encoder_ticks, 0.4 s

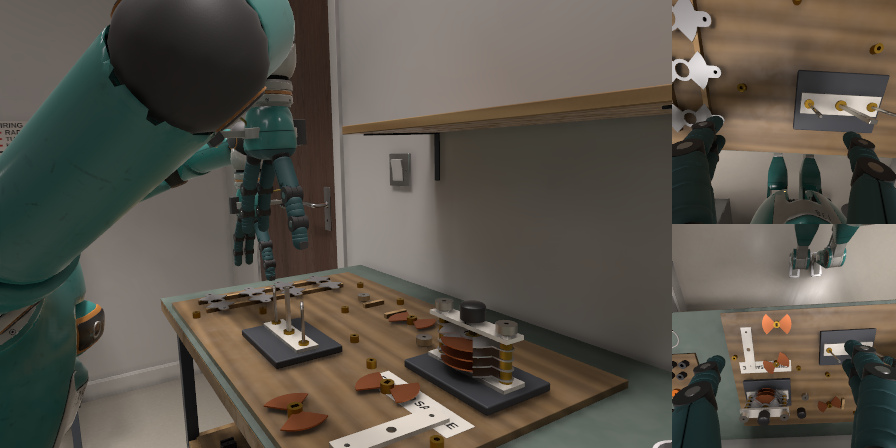R joints 154 85 -89 115 128 -102 -26, 382 -218 255, 0 0 -100, 0 100 0, 126, tips 0 -75 146, 12 74 147, -12 74 147. L joints 124 58 -70 106 -72 97 -12, 458 86 140, 0 0 -100, 0 -100 0, 126, tips 0 75 145, 12 -74 147, -12 -74 147. Torso joints 382. Base. Camera 162 -779 346, 47 87 -15, 87 -48 -4
3796,3016,1041,3354,3506,885,1757,126,0,-75,146,12,74,147,-12,74,147,3461,2705,1252,3252,1227,3157,1913,126,0,75,145,12,-74,147,-12,-74,147,382,0,0,2048

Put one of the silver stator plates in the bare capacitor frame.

3796,3016,1041,3354,3506,885,1757,99,0,-58,145,12,55,147,-12,55,147,3461,2752,1252,3279,1240,3158,2010,99,0,59,146,12,-55,147,-12,-55,147,382,0,0,2048
